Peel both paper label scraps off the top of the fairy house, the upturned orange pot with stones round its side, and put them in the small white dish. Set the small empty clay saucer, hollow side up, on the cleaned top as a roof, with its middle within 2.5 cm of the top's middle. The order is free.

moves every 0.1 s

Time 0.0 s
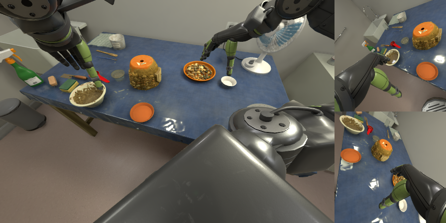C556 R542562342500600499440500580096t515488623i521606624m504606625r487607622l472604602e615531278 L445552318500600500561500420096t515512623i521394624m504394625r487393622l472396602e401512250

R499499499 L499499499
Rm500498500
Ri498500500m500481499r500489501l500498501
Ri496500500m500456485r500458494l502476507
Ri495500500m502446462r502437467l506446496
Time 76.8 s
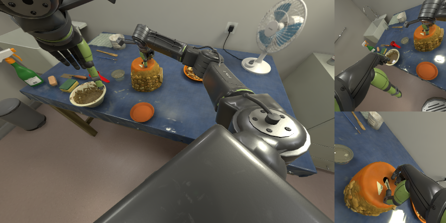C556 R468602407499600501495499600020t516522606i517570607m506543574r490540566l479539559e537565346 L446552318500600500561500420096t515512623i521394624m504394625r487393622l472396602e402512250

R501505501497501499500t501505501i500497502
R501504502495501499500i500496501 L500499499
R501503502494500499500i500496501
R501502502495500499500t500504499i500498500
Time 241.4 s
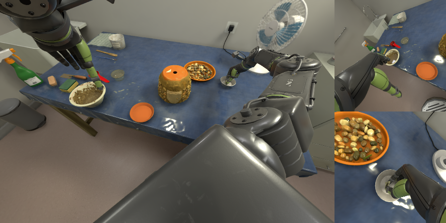C556 R600633401475592471508532594000t516536623i516556625m507544566r490541558l478540553e596558322 L446552318500600500561500420096t515512623i521394624m504394625r487393622l472396602e401512249

hold
hold
hold
Ri499501500
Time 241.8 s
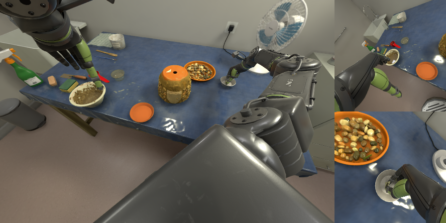C556 R600633401475592471508532594000t516536623i516556625m507544566r490541558l478540553e596558322 L446552318500600500561500420096t515512623i521394624m504394625r487393622l472396602e401512249

hold
hold
hold
hold
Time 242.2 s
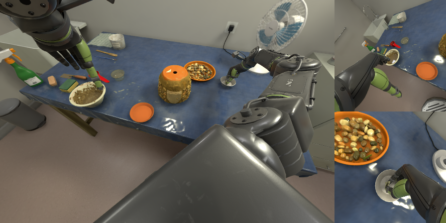C556 R600633401475592471508532594000t516536623i516557625m507544566r490541558l478540553e596558322 L446552318500600500561500420096t515512623i521394624m504394625r487393622l472396602e401512249

hold
hold
hold
hold
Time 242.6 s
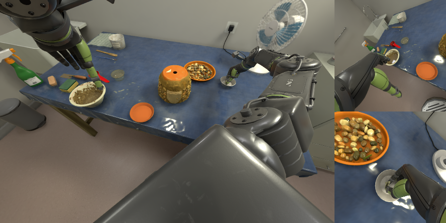C556 R600633401475592471508532594000t516536623i516557625m507544566r490541558l478540553e596558322 L446552318500600500561500420096t515512623i521394624m504394625r487393622l472396602e401512249

Ri500500499
hold
hold
hold
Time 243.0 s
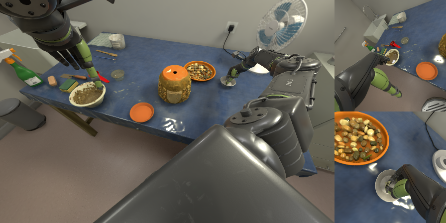C556 R600633401475592471508532594000t516536623i516557624m507544566r490541558l478540553e596558322 L446552318500600500561500420096t515512623i521394624m504394625r487393622l472396602e401512249

hold
R500498498505500501500i499500501
R500499497510500503500
R500498496513501503500
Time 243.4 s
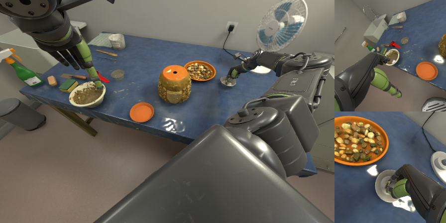C556 R600634401472594479508524597000t516536623i516557625m507544566r490541558l478540553e599555319 L446552318500600500561500420096t515512623i521394624m504394625r487393622l472396602e401512249

R500498496513501502500
R500498497509501500500
hold
R499499499500500500500
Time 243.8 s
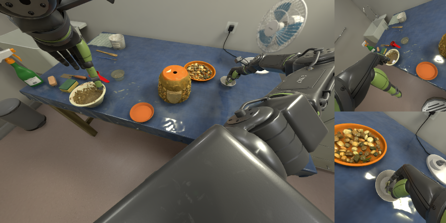C556 R600634401472595490509513599000t516536623i516557625m507544566r490541558l478540553e602549316 L446552318500600500561500420096t515512623i521394624m504394625r487393622l472396602e401512250

hold
hold
R499499498506499500500
R499499497512499499500
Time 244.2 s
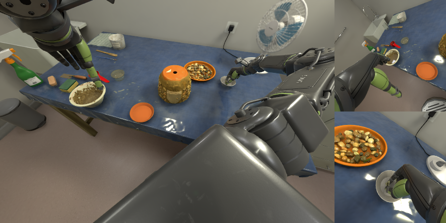C556 R600634401472596494508508599000t516536623i516557625m507544566r490542558l478540553e602548316 L446552318500600500561500420096t515512623i521394624m504394625r487393622l472396602e401512249

R501499497511500499500i500500499
R501499497508501499500
R500499498506500499500
R500499498506500499500
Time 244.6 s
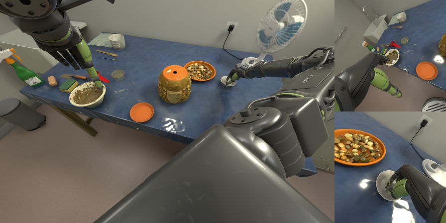C556 R600634401473596506509496600000t516536624i516557624m507544566r490542558l478540553e604546313 L446552318500600500561500420096t515512623i521394624m504394625r487393622l472396602e401512250

R499500498506500500500
R499500498504500500500
R499500498i499500501
hold
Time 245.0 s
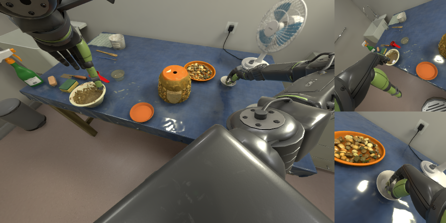C556 R600634401473596511509491599000t516537623i516557625m507544566r490541558l478540553e606548310 L446552318500600500561500420096t515512623i521394624m504394625r487393622l472396602e401512250

hold
Ri500499500
hold
hold
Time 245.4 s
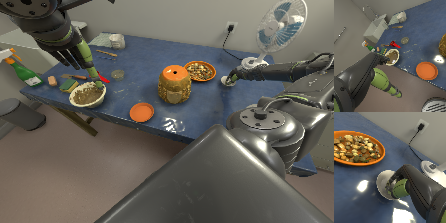C556 R600634401473596511509491599000t516537623i516557625m507544566r490541558l478540553e606548310 L446552318500600500561500420096t515512623i521394624m504394625r487393622l472396602e401512250

hold
R498493499t499501501i501496500m499500509r500499508l501499506
R498487499e504498496
R499481499t499502501i500496500e505497492
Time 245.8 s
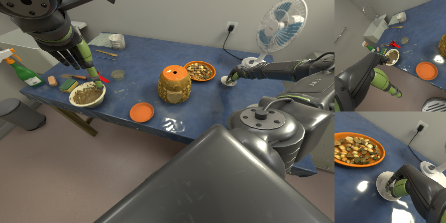C556 R600632401473596511509492599000t515537624i517553625m506543574r490540565l479539559e607547309 L446552318500600500561500420096t515512623i521394624m504394625r487393622l472396602e401512250

R499478499t500504500i500497500
R500478498t500505500i500501500
R499481499t500503500i500499500
R499488499t501513495i502485494m500500498r500500498l500500499
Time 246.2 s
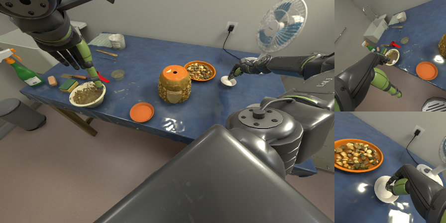C556 R600624401474596511509491599000t515541625i516553626m506544574r490540566l479539559e608544306 L446552318500600500561500420096t515512623i521394624m504394625r487393622l472396602e401512250

Rt503526487i506470484m500500497r500500497l500500497
Rt505535479i508464476m500500497r500500497
Ri508466477m501500497r500500497l501500497
R499498499501499501500t504527487i506473485m500500498
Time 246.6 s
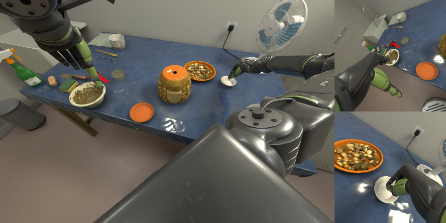C556 R600623401473596511509491599000t514542623i517550625m506544570r490540562l479539556e608543305 L446552318500600500561500420096t515512623i521394624m504394625r487393622l472396602e401512250

R495498497503496504500t502509497i502490496m500500501r500500501l500500501
R491499495504493507500t501499500i500501500e506517492
R488500494505491510500t500497500i499503500e506523490 Le502500502
R487500494506490511500t500495500i499505500e504526492 Le502500502
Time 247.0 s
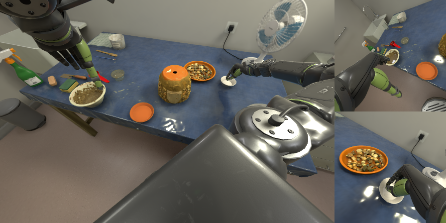C556 R596624400461591513499485599000t515539624i516553625m506544572r490540564l479539557e610550302 L446552318500600500561500420096t515512623i521394624m504394625r487393622l472396602e401512250

R486499494507489512500t501492500i499509500m500500501r500500501l500500501e502528493
R485499494507489512500i499510500m500500502r500500502l500500502e500530494
R485499494507489512500t500496501i499509500e497532495
R483499494507489512500e495532501
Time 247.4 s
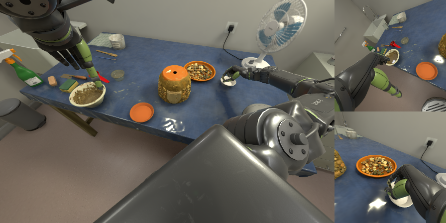C556 R589624398444581515487474596007t515532624i515564625m506544574r490540565l478539559e611562300 L446552318500600500561500420096t515512623i521394624m504394625r487393622l472396602e400512250

R486498495507490511500i499503500r500500501e492537499
R489498496506492508500i499501500e489544496
R491500497503495505500i499500500e488536498
R495501498i500499500
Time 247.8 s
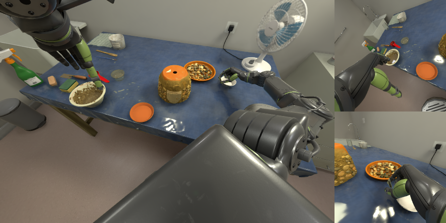C556 R585624397434574514481466592008t515532625i515565625m506544574r490540566l478539559e607578298 L446552318500600500561500420096t515512623i521394624m504394625r487393622l472396602e400512250

R498498499i500498500
Ri500498500
Ri500498500
Ri500498500m500500501
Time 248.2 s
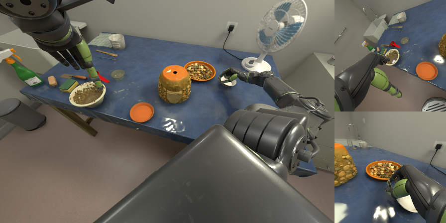C556 R585624397434574514481466592007t515532625i515563625m506544574r490540566l478539559e607579298 L446552318500600500561500420096t515512623i521394624m504394625r487393622l472396602e401512250

Ri500498501
R500498499
Ri500498500
hold
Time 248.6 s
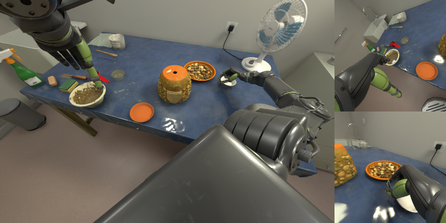C556 R585624397434574514481466592006t515532625i515561626m506544575r490540566l478539559e606579298 L446552318500600500561500420096t515512623i521394624m504394625r487393622l472396602e401512250

hold
hold
hold
Ri499501500
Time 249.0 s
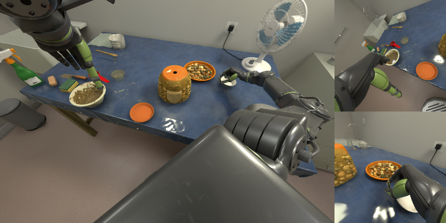C556 R585623397434574514481466592005t515532625i516560626m506544575r490540566l478539559e606579298 L446552318500600500561500420096t515512623i521394624m504394625r487393622l472396602e401512250

hold
hold
hold
Ri500501499
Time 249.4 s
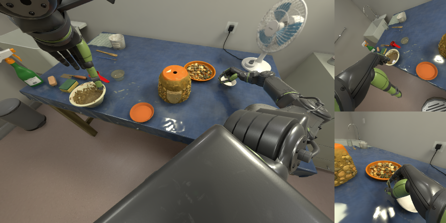C556 R585623397434574514481466592006t515532625i515561626m506544575r490540566l478539559e606579298 L446552318500600500561500420096t515512623i521394624m504394625r487393622l472396602e401512250

hold
hold
hold
Ri499501501
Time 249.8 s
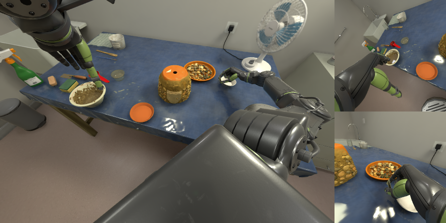C556 R585623397434574514481466592006t515532625i516561625m506544575r490540566l478539559e606579298 L446552318500600500561500420096t515512623i521394624m504394625r487393622l472396602e401512250

hold
hold
hold
hold
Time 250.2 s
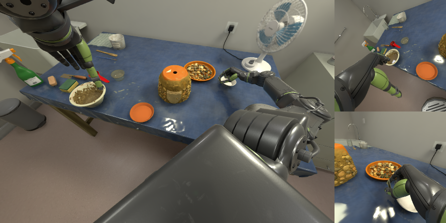C556 R585623397434574514481466592006t515532625i515562626m506544575r490540566l478539559e606579298 L446552318500600500561500420096t515512623i521394624m504394625r487393622l472396602e401512250

Ri500499500
hold
hold
hold
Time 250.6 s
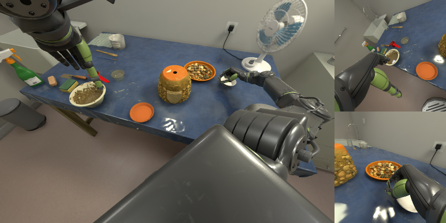C556 R585623397434574514481466592006t515532625i515562626m506544575r490540566l478539559e606579298 L446552318500600500561500420096t515512623i521394624m504394625r487393622l472396602e401512250

hold
hold
hold
Ri500499499
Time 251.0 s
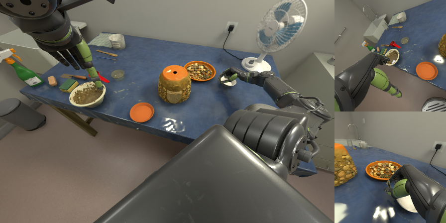C556 R585623397434574514481466592006t515532625i515561626m506544575r490540566l478539559e606579298 L446552318500600500561500420096t515512623i521394624m504394625r487393622l472396602e401512250

hold
hold
hold
Ri499501500
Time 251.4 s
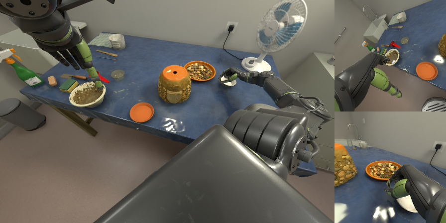C556 R585623397434574514481466592005t515532625i516560625m506544575r490540566l478539559e606579298 L446552318500600500561500420096t515512623i521394624m504394625r487393622l472396602e401512250

hold
Ri499501501
Ri499501501
hold
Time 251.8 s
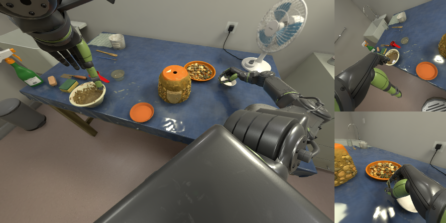C556 R585623397434574514481466592006t515532625i515562626m506544575r490540566l478539559e606579298 L446552318500600500561500420096t515512623i521394624m504394625r487393622l472396602e401512250

hold
hold
hold
hold
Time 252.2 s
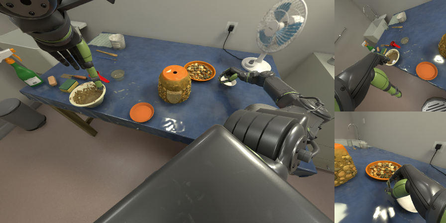C556 R585623397434574514481466592006t515532625i515562626m506544575r490540566l478539559e606579298 L446552318500600500561500420096t515512623i521394624m504394625r487393622l472396602e401512250

hold
Ri500500499
hold
hold
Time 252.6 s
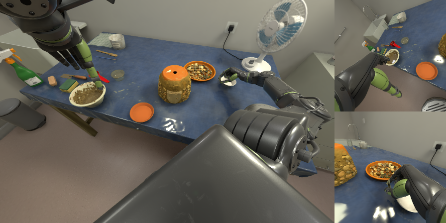C556 R585623397434574514481466592006t515532625i515561625m506544575r490540566l478539559e606579298 L446552318500600500561500420096t515512623i521394624m504394625r487393622l472396602e401512250

hold
hold
hold
hold
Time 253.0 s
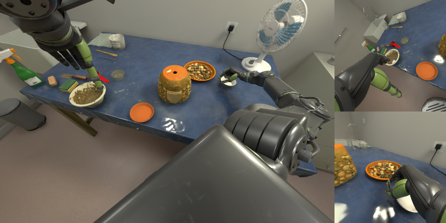C556 R585623397434574514481466592006t515532625i515561625m506544575r490540566l478539559e606579298 L446552318500600500561500420096t515512623i521394624m504394625r487393622l472396602e401512250

hold
Ri499500501
hold
hold
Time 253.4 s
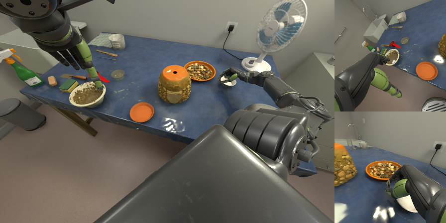C556 R585623397434574514481466592006t515532625i515562626m506544575r490540566l478539559e606579298 L446552318500600500561500420096t515512623i521394624m504394625r487393622l472396602e401512250

hold
hold
hold
hold
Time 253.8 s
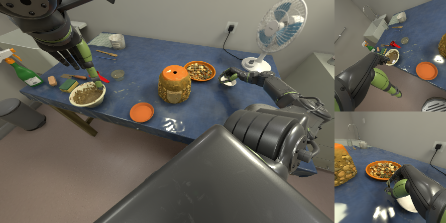C556 R585623397434574514481466592006t515532625i515561626m506544575r490540566l478539559e606579298 L446552318500600500561500420096t515512623i521394624m504394625r487393622l472396602e401512250

Ri500500499
hold
hold
hold
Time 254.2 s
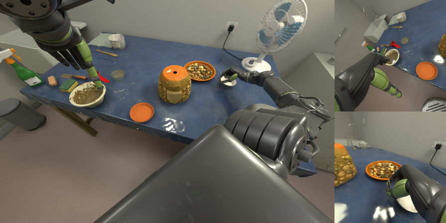C556 R585623397434574514481466592006t515532625i516561625m506544575r490540566l478539559e606579298 L446552318500600500561500420096t515512623i521394624m504394625r487393622l472396602e401512250

hold
hold
hold
R498503503495500499500e493506509
R496508507491500499500i499501501e484516516
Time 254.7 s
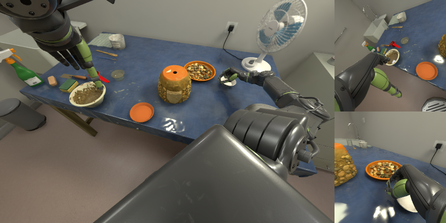C556 R585624397435575512480468593006t515532625i516561625m506544575r490540566l478539559e605580300 L446552318500600500561500420096t515512623i521394624m504394625r487393622l472396602e400512250

R498509505492500499500e485516515
R502508499494500499500e491509509
R507503497e495502506
R509498498499500499500e497499505
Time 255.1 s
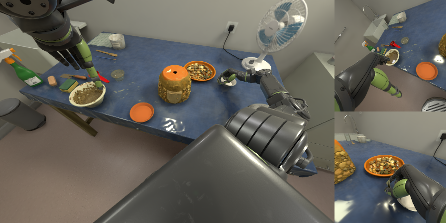C556 R586628398435576505480477595006t515532625i515562626m506544575r490540566l478539559e601584303 L446552318500600500561500420096t515512623i521394624m504394625r487393622l472396602e401512250

R508496499501501495500
R506495499502502492500
R505494498503502488500i500499499
R505495498503503486500
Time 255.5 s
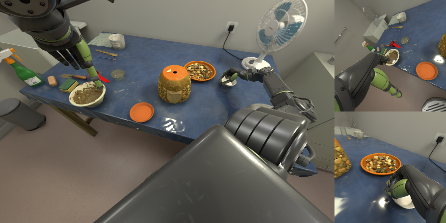C556 R589627399445583508480477595006t515532625i515562626m506544575r490540566l478539559e604582301 L446551318500600500561500420096t515512623i521394624m504394625r487393622l472396602e401512250

R504496498504504484500
R503497498504504482500
R502498498503504482500
R501498498502504483500
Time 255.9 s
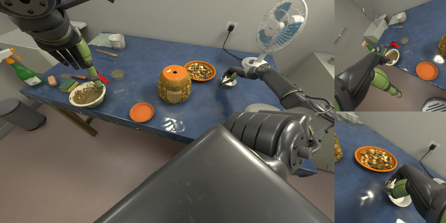C556 R592627399468594514480478596006t515532625i516561625m506544575r490540566l478539559e609576295 L446551318500600500561500420096t515512623i521394624m504394625r487393622l472396602e401512250

R500498498502502489500
Ri500501500
R500499499500500500500
hold
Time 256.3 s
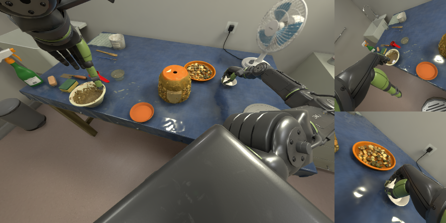C556 R592627398477596516480479596006t515532625i516561625m506544575r490540566l478539559e611572294 L446552318500600500561500420096t515512623i521394624m504394625r487393622l472396602e401512250

Ri499501501
hold
hold
hold
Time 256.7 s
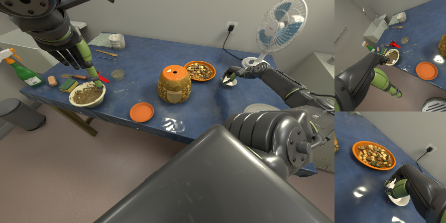C556 R592627398477596516480479596006t515532625i515562626m506544575r490540566l478539559e611572294 L446552318500600500561500420096t515512623i521394624m504394625r487393622l472396602e401512250

hold
hold
Ri500499499
hold
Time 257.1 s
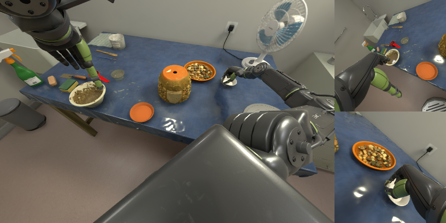C556 R592627398477596516480479596006t515532625i515562626m506544575r490540566l478539559e611573294 L446552318500600500561500420096t515512623i521394624m504394625r487393622l472396602e401512250

hold
hold
R500498499500500499500
R500497498501502493500
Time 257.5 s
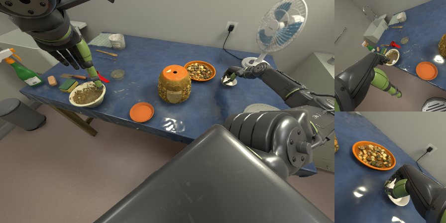C556 R593627398477596516480479596006t515532625i516561625m506544575r490540566l478539559e611572294 L446552318500600500561500420096t515512623i521394624m504394625r487393622l472396602e401512250

R501496498503503487500
R501496497503503485500
R501497498502503484500i500501501
R500499498501503484500
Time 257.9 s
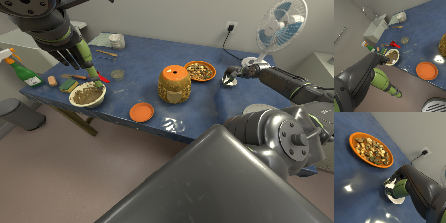C556 R594627398499598520480481596006t515532625i515561625m506544575r490540566l478539559e613564293 L446552318500600500561500420096t515512623i521394624m504394625r487393622l472396602e401512250

R500499499501503484500
R501499499501503484500
R501499499501502485500
R501499499501501490500
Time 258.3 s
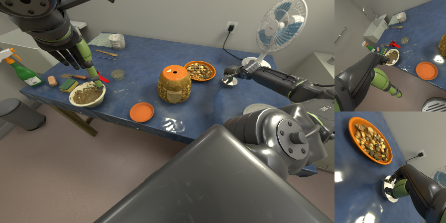C556 R595627398522595520480484597006t515532625i516562626m506544575r490540566l478539559e613563294 L446552318500600500561500420096t515512623i521394624m504394625r487393622l472396602e401512250

Ri499500499
hold
hold
hold
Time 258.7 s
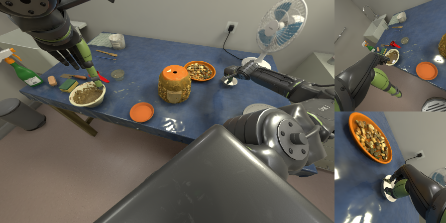C556 R596627398525595521479484597006t515532625i515561625m506544575r490540566l478539559e612564295 L446552318500600500561500420096t515512623i521394624m504394625r487393622l472396602e401512250

hold
R498494498
R497489498500500499500
R499490500498500495500
